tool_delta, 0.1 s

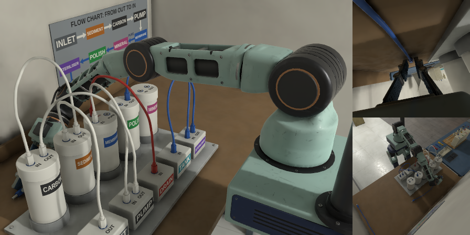R -405 613 747, -34 59 -73, 90 -1 -43, 22. Base. Camera 626, 0 48 88, 100 -1 0

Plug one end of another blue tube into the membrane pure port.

R505499503500500500499
